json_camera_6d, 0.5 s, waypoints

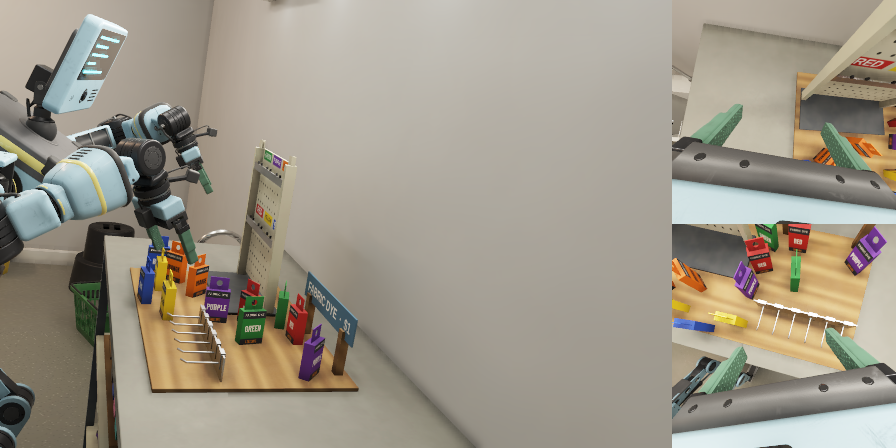R -327 53 1317, 19 86 48, 73 20 -65, 110. L -378 -113 1913, 40 87 31, 23 23 -95, 110. Base. Camera 1420, 17 -97 -19
{"right": {"position": [-0.327, 0.053, 1.317], "rotation": [0.659, -0.472, 0.586, 0.728, 0.204, -0.655], "gripper": 0.110}, "left": {"position": [-0.378, -0.113, 1.913], "rotation": [0.889, -0.445, 0.103, 0.225, 0.230, -0.947], "gripper": 0.110}, "base": [0.000, 0.000, 0.000]}

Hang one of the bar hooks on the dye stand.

{"right": {"position": [-0.297, 0.022, 1.419], "rotation": [0.850, -0.490, 0.193, 0.344, 0.238, -0.908], "gripper": 0.110}, "left": {"position": [-0.378, -0.113, 1.913], "rotation": [0.889, -0.445, 0.103, 0.225, 0.230, -0.947], "gripper": 0.110}, "base": [0.000, 0.000, 0.000]}
